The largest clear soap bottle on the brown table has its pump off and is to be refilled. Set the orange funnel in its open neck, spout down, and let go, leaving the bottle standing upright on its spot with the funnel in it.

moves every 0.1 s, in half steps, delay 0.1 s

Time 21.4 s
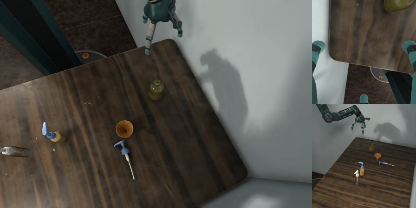C570 R512626364502600498400502492148t500416653i573542653m427542653e431575385

hold
R494498489497496499500t500506500i495497500m505497500
R487498473493490498500t500512500i490494500m510494500
R476496451489484497500i490494500m510494500
R466496431484476497500t500509500i491495500m509495500
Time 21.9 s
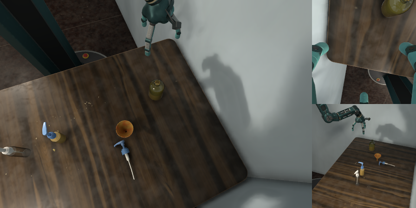C570 R511625360503600495401503487135t500424653i565538653m434538653e430575384

R460496418482470495500t500506500i491495500m509495500
R456498413480470496500t500505500i491495500m509495500
R456500413479470498500t500505500i491495500m509495500
R458504413477470501500t500507500i492495500m508495500
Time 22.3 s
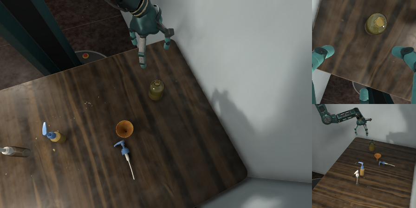C570 R501625340509598481407502464111t500433653i554531653m446531653e425577380

R458506413477470501500t500508500i497498500m503498500
R458508413477470501500t500508500i497498500m503498500
R458510413475470502500t500499500i496498500m504498500
R458512413474470504500t500507500i483490498m517490498
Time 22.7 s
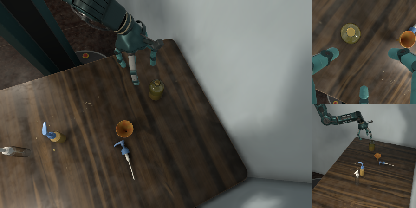C570 R494626324514594470415496447099t500441653i550529653m450529653e423576377

R458516413474470504500t500501500i499500500m501499500
R458518413475472506500i500500499m500500499
R461520416475474508500t500501499i508505500m492505500
R463518422477476507500
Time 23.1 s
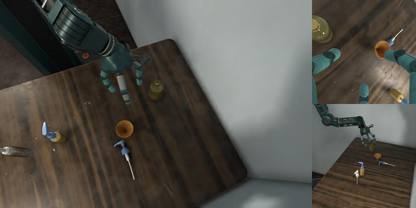C570 R485629305519588457428482433090t500443653i545526652m456526652e421575372

R469518436483482505500
R477512455489490504500
R488506476494496502500
R495502491
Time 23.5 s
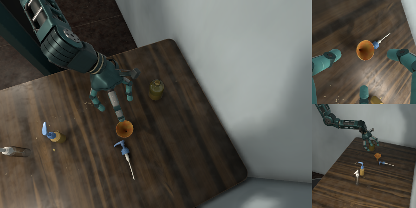C570 R479632293521584449437472428094t500445652i548528652m452528652e421573365

hold
hold
R501502502
R501512502e500512500
R500528500e500528500
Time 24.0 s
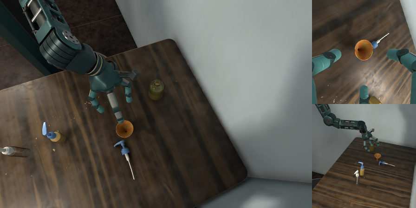C570 R479633293521584449437472428094t500445652i548528652m452528652e421574365

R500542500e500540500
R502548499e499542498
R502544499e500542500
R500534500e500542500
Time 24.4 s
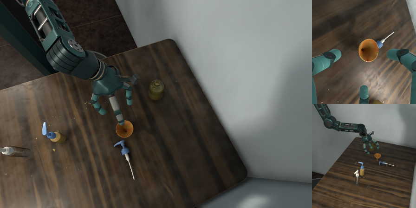C570 R479640293521584449437472428094t500445652i548528652m452528652e421580365

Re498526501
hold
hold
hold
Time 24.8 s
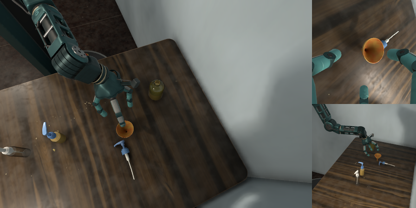C570 R479645292521584449437472428094t500445652i548528652m452528652e421586365

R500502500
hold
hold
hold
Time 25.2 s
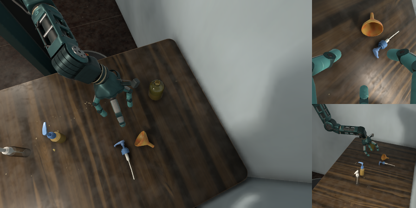C570 R479645292521584449437472428094t500445652i548528652m452528652e421586365

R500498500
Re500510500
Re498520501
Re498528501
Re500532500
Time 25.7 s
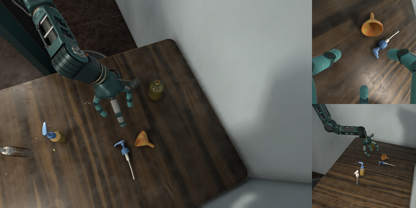C570 R479645292521584449437472428094t500445652i548528652m452528652e421587365

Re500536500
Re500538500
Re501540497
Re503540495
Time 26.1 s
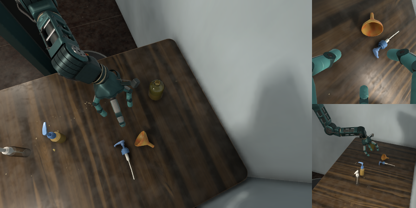C570 R479645293521584449437472428094t500445652i548528652m452528652e421597365

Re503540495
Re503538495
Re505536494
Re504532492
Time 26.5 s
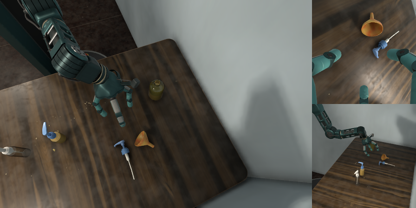C570 R479645293521584449437472428094t500445652i548528652m452528652e422603364

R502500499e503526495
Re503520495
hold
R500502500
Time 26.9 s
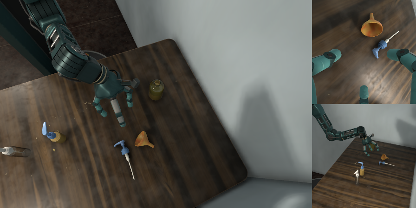C570 R479645292521584449437472428094t500445652i548528652m452528652e422609363

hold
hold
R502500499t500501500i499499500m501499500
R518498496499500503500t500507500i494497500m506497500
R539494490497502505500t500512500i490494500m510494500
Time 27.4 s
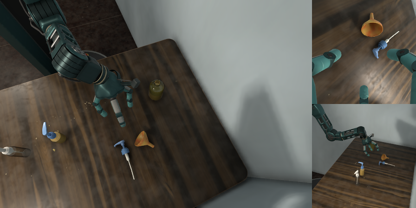C570 R480645292521584449437472428094t500445652i548528652m452528652e423609363

R565492479496504508500t500507500
R581490472495506510500t500501500i499499500m501499500
R588496466493506513500t500502500i498499500m503499500
R579504465493506513500t500508499i490494498m510494498
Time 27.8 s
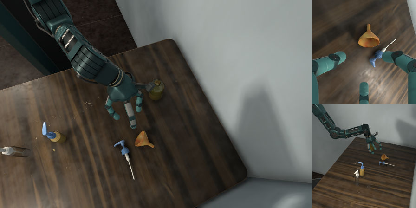C570 R491643288515583447436467430075t500454652i539523652m461523652e432604358

R554512470497504509500t500519496i477487494m523487494
R527514479499502504500t500501500i498499500m502499500
R509510489i506504502m493504502
hold
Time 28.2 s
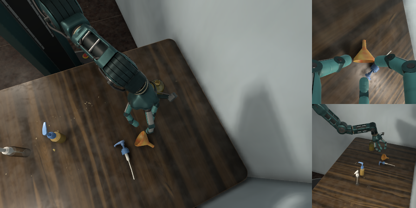C570 R503646282507583444437461433050t500464651i528516650m472516650e443594351

Rt500496501
hold
R499504498t500502500i497498500m503498500
R500510494t500508500i492495500m508495500
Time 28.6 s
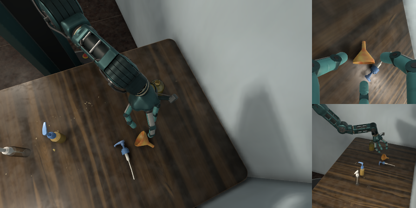C570 R503646282508583444437461433069t500457652i537521652m463521652e443594351

R502518487t500512500i490494500m510494500
R503526482t500511500i490494500m510494500
R504532478t500511500i490494500m510494500
R504532478t500511500i490494500m510494500
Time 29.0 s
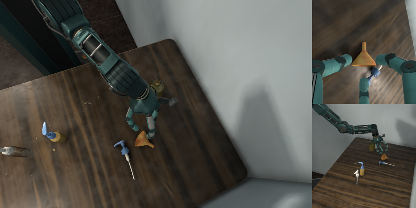C570 R504649280508583444437461433048t500468652i528516653m472516652e444592349

R504530480t500502500i496498499m503498499
R503524484t500506498i492495497m508495497
R501516489t500503500i498499500m503498500e507488487
Rt500503500i498499500m503499500
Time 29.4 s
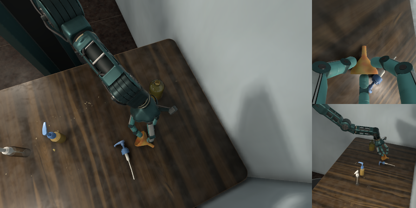C570 R505656275508583444437461433027t500477651i518510651m481511651e447585344

Rt500503499i495497498m504498498
Rt500499501i501501501m499501501
Rt500502499i497498499m503498499
Rt500499501i502501502m498501502
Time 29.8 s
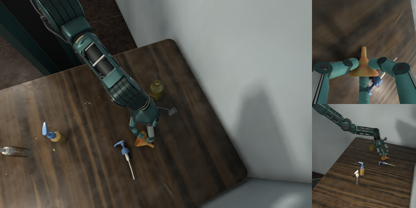C570 R505656275508583444437461433021t500480651i515509651m484509651e447586344

Rt500504501i498499501m502499501
Rt500503501i498499501m502499501
Rt500504500i496498500m504498500
Rt500505500i496497500m504498500
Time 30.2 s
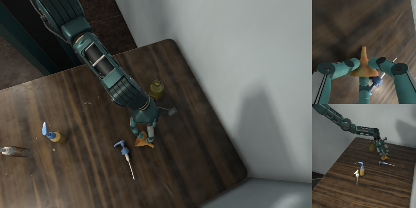C570 R505656275508583444437461433019t500482653i515509652m485509652e447586344

Rt500505500i496498500m504498500
Rt500505500i496498500m504498500
Rt500505500i496497500m504497500
Rt500505500i496497500m504497500
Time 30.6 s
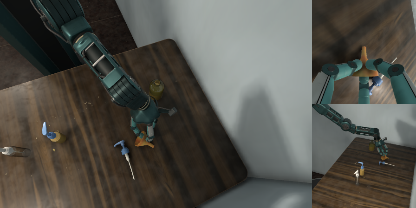C570 R505656275508583444437461433008t500488652i510506653m489506652e447586344

Rt500505500i496497500m504497500
Rt500505500m501500500
Rt500502498i496498497m504498497
Rt500505496i492496494m509495494
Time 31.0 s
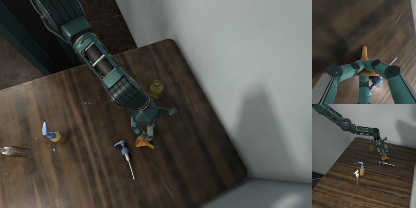C570 R505656275508583444437461433002t500492653i508504653m491505654e447586344

Rt500508495i489494492m513493492
Ri490494494
Rt500507496m511494494
hold
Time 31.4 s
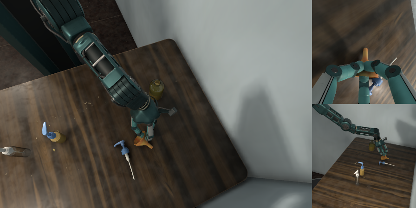C570 R505656275508583444437461433000t500492652i506504652m492505652e447586344

Rt500506497i492495495m509495495
Rt500504498i494496496m507496496
hold
R500498500
R500488500499498503500
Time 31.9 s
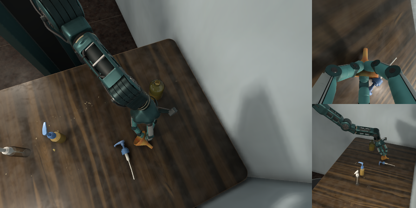C570 R505656275508583444437461433000t500492652i506504652m492505652e447586344

R500474500499496503500
R500466500498484507500
R500466500497472511500
R500466500498466513500
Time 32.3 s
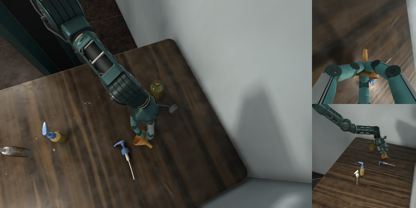C570 R505651275509582444444458429000t500492652i506504652m492505652e446587344

R499466503496466514500
R499466503496466514500
R499468503496466514500
R501466502494466514500
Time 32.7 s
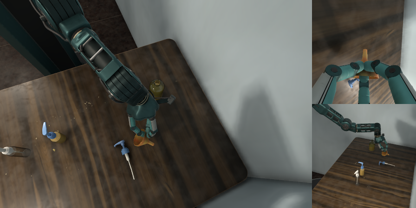C570 R505643275516582445470451418000t500492652i506504652m492505652e447585343

R499466504494466514500
R499466504494464514500
R500466506494464514500
R500468506494466514500
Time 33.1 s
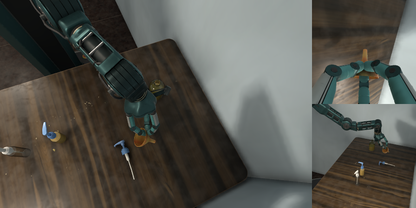C570 R505637276522581446494446416000t500492652i506504652m492505652e448584342

R501468508494466514500
R501466508493466513500i492496496
R501468510492466513500
R506466506487466511500
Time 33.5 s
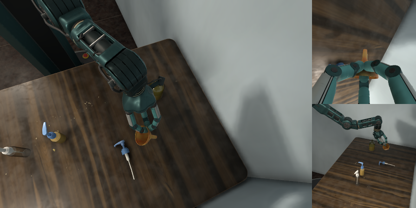C570 R505630278527581448520442421000t500492652i506504652m492505652e449583343

R513464500483468507500
R518462496480468504500
R520460496480468502500
R520462498478468503500
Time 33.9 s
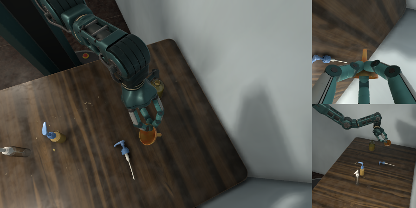C570 R508622278536576446540435436000t500492652i506504652m492505652e450583344

R519464500477468505500
R516468505477468507500
R514472510479468507500
R511474515480468509500
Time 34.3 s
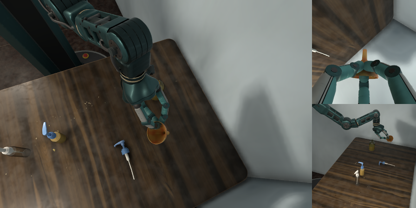C570 R512615278547568444555428458000t500492652i506504652m492505652e451585346

R510476518480468510500
R507482523481470512500
R506486525481470512500
R503490530481468514500t500504498i492496494
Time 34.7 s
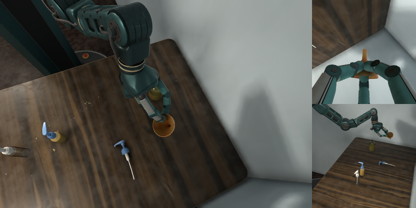C570 R514610283555564447569429486000t500492652i506504652m492505652e450589351

R500494532482468516500
R497498537483468518500
R496502539485470519500
R492504542487470519500
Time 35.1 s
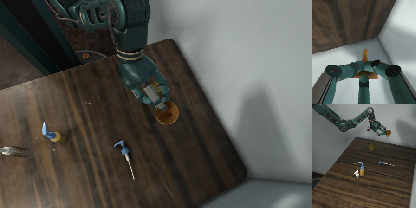C570 R514609290559565451577437509000t500492652i506504651m492505652e450593355

R492506542487470519500
R489508543489470518500
R489508545491470518500
R487510546493472517500
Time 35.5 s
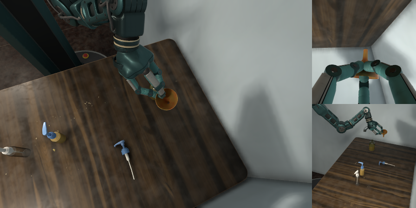C570 R512610299560569458580449531000t500492652i506504651m492505652e448597361

R487514546493472517500
R486516548492472515500
R484516549494472514500
R482518550497472516500
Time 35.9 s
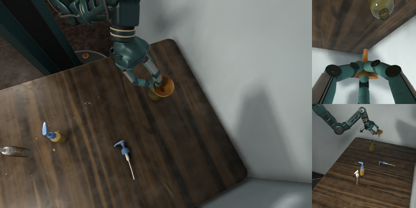C570 R509614309559574467577461550000t500492652i506504651m492505652e444602366

R483518547496472514500
R490516543493472511500
R497512537490470507500
R501510529491478505500
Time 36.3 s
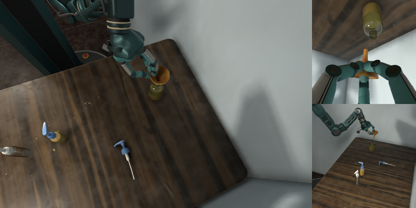C570 R506617319558578475569470566000t500492652i506504651m492505652e440606371

R502510525494488502500
R500506515
hold
R500500500
